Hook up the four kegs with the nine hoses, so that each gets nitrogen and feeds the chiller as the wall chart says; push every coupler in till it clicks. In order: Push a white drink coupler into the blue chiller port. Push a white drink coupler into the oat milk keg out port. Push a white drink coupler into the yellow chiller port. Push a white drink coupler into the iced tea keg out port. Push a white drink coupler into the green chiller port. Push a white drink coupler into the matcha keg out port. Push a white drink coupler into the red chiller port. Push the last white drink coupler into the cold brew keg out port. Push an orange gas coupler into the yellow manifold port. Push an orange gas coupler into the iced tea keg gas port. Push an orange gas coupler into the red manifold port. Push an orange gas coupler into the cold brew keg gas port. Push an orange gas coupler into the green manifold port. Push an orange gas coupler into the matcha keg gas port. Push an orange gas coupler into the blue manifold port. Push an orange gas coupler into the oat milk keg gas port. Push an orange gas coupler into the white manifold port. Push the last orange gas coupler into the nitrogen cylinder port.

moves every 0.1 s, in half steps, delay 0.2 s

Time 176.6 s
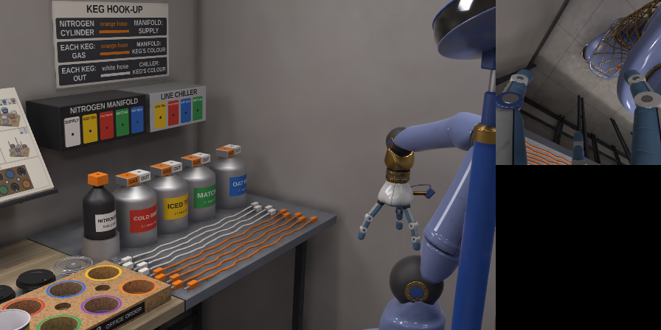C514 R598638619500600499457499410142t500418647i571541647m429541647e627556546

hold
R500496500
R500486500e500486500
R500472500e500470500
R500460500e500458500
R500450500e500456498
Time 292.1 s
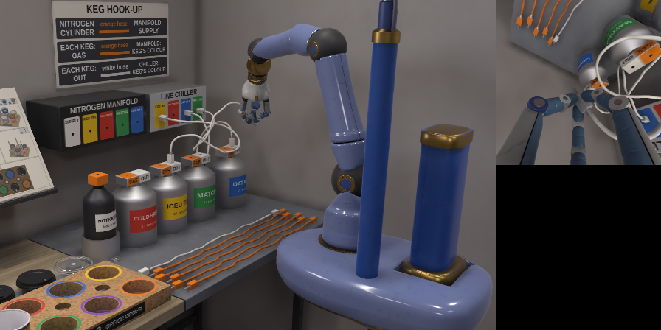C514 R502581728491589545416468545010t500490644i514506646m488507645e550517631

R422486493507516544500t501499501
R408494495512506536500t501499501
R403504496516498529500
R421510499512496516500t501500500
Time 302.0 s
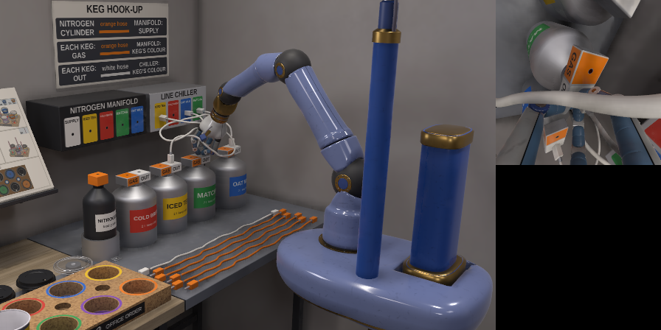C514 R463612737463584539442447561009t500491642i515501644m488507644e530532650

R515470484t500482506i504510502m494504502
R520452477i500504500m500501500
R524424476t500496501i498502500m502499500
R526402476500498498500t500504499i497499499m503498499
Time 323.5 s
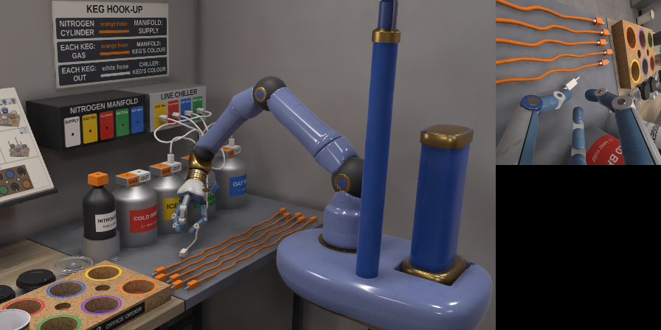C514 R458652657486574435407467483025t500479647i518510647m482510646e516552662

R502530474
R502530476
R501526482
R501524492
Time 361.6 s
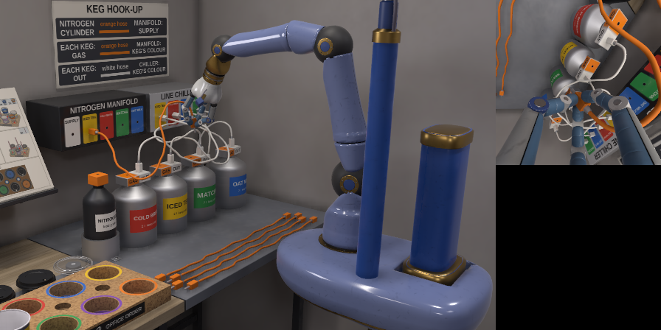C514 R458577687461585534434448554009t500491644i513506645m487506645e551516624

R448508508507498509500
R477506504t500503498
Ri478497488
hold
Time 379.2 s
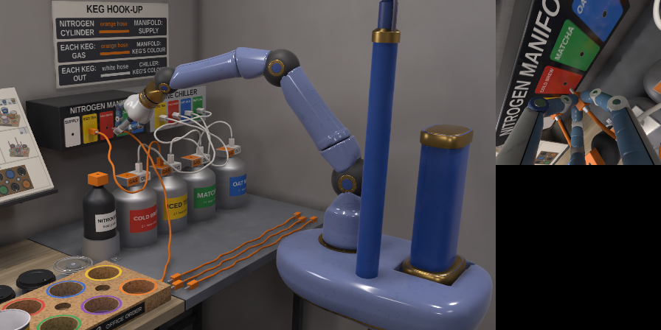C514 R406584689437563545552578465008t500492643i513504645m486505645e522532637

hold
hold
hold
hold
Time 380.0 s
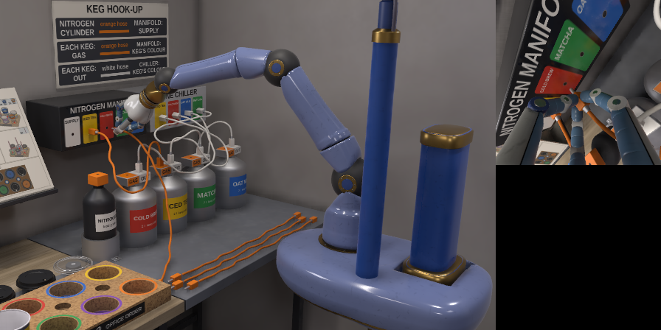C514 R406584689437563545552578465008t500492643i513504645m486505645e522532637

R485500508
R482500509
R487500508500502498500
R491498505
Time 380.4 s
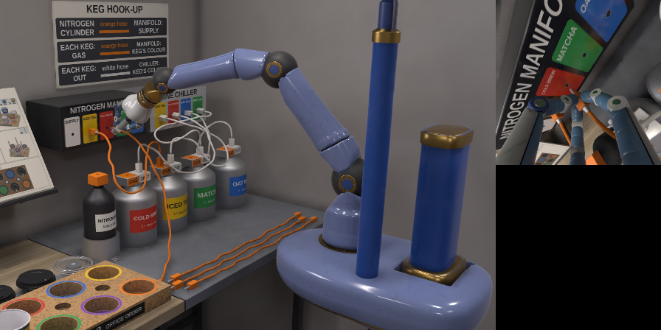C514 R403585690437563545552578465008t500492643i513504645m486505645e520534638

R493498503
R496500501
hold
R500498500
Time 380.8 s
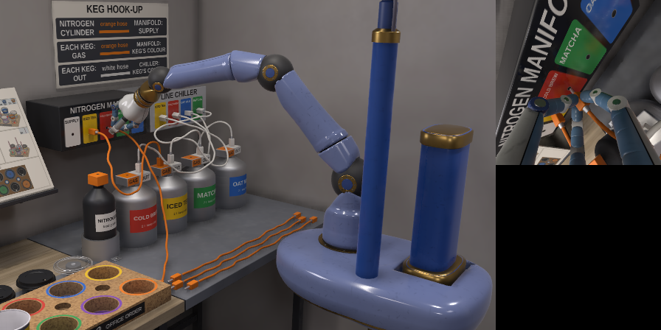C514 R402584691438563546553577464008t500492643i513504645m486505645e518535639

hold
hold
hold
hold
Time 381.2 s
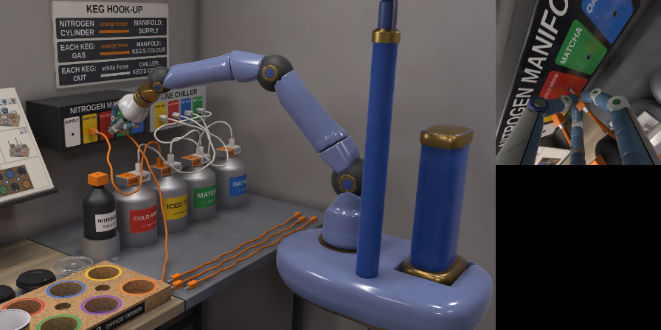C514 R402584691438563546552577465008t500492643i513504645m486505645e518535638

hold
hold
hold
hold
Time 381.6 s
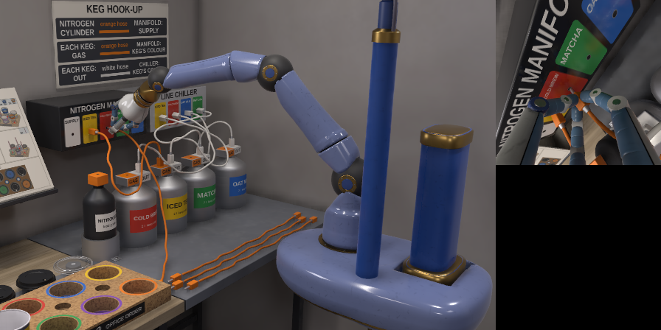C514 R402584691438563546552577465008t500492643i513504645m486505645e518535638

hold
hold
hold
hold
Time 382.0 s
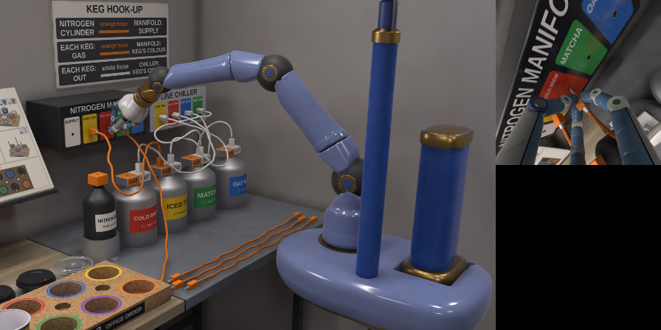C514 R402584691438563546552577465008t500492643i513504645m486505645e518535638

hold
hold
R500498500498500500500
R498498500
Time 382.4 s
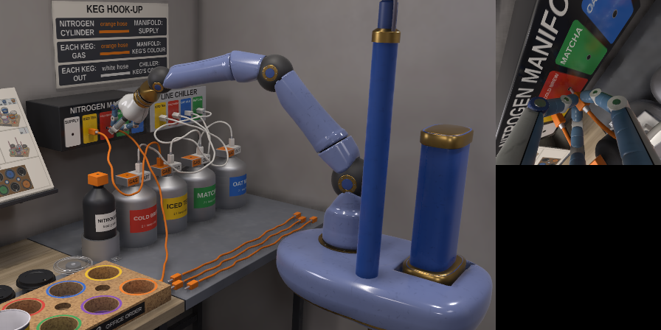C514 R402584691438563546552577465008t500492643i513504645m486505645e518535638

hold
R496500501i481493489m518493490
R493500505
R491500507
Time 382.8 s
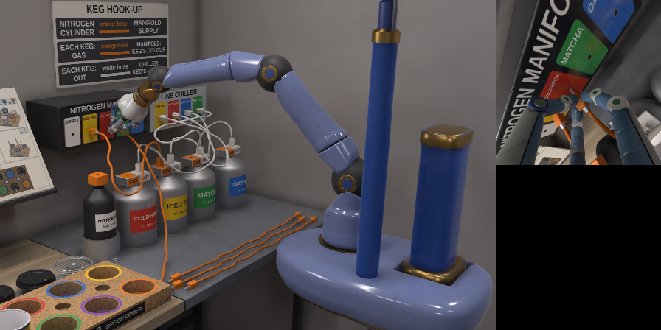C514 R401584691438564545552577464008t500492643i513504645m486505645e518536639

R495500505
hold
hold
hold
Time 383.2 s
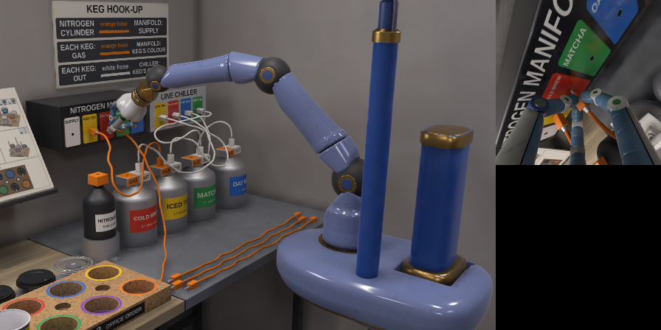C514 R400584692438564545553577464008t500492643i513505645m487506645e517537640

R495502503502500502500t500513492i473487480m526488482
R491502507503500505500t500519488i466484472m533484474
R489504508505500507500t500519487i466483471m533483473
R486506512505500507500
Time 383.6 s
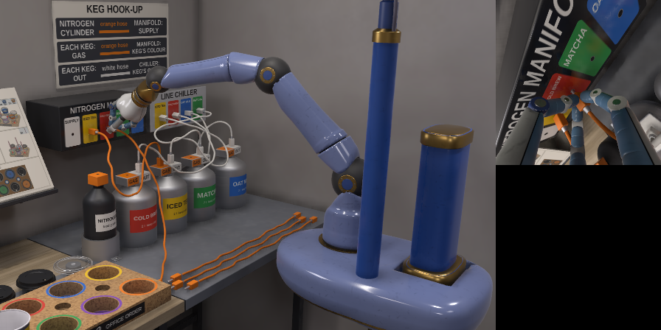C514 R400584692437562546551578465007t500493642i513505645m487506645e516537639

R486506512503500505500m533484473
R484506514
R481506515502500502500t500516489i466483471
R481508515
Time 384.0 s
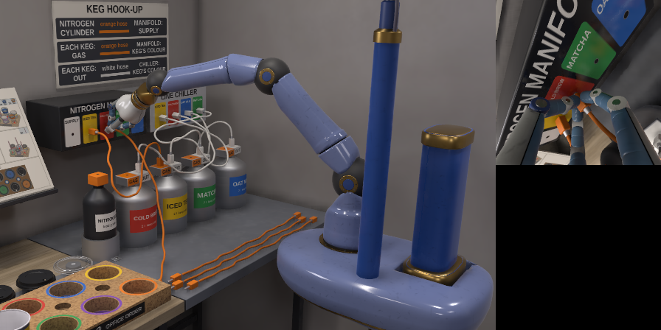C514 R398584693435559547549581467006t500495641i512505645m487506645e515538639

R486508510502500502500t500517489i467483473m532483474
hold
hold
hold
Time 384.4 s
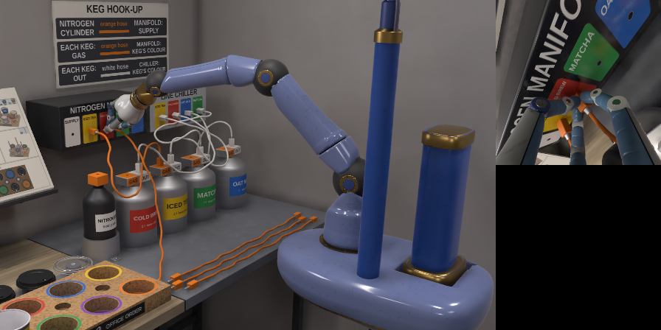C514 R397584694434558548548582467005t500496641i513505645m487506645e515538639

R491508507t500508495i481491489m518490489
R495510505t500499500i499500500m501500500
R495508503t500499500i501500500m500501500
R497506504t500498500i501501500m499501500
R502498498t500498500i501501500m499501500
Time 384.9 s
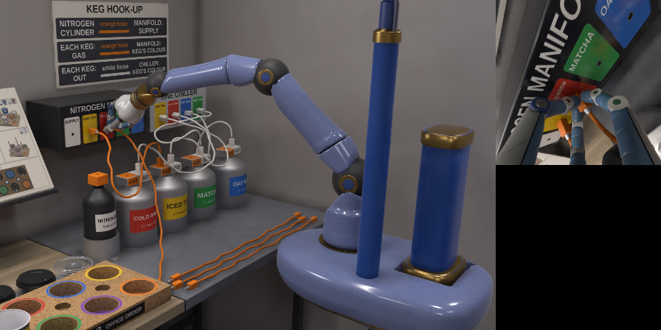C514 R397584694434557548547582468008t500494641i514505645m486506645e515538639

R514484490t500497501i501502500m499502500
R528466480t500496501i503503500m498503500
R539450472t500499500i501502499m499501499
R548436465t500497501i501501500m499500500
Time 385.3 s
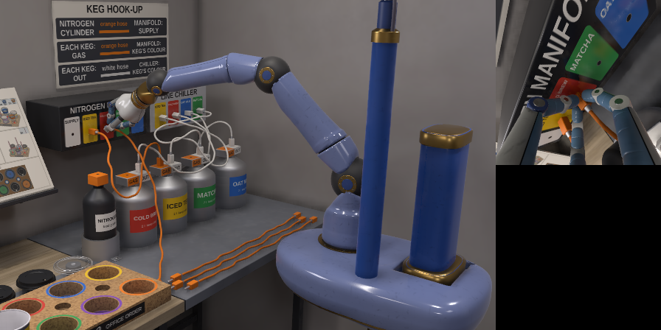C514 R400581692434557548547582468013t500492642i516507645m484508645e518534637

R556432456t500494503i500501501m500500501
R568456434492502499500t500491503i501502501m499501501
R577488415482506497500t500492503m499501501
R576506409468512495500t500495502m499501501
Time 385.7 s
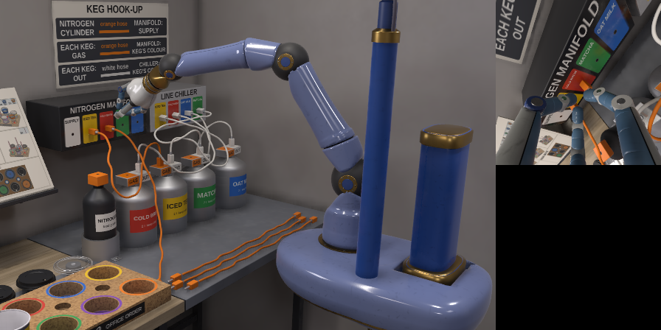C514 R412569682434558547547581466019t500486644i517508646m483509646e531524631

R568510416455518493500t500497502
R559510425449522490500
R553508434448522485500
R549508437448522483500i500501501
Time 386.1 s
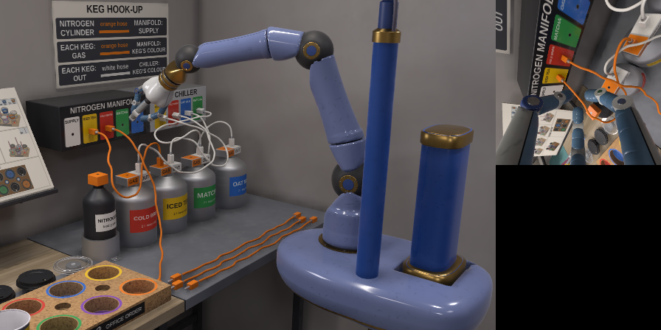C514 R426571665440571537543567440024t500480647i518510646m482510647e543519625

R546506439448522481500
R546506441451524480500
R544508440453528480500
R544508444455530480500
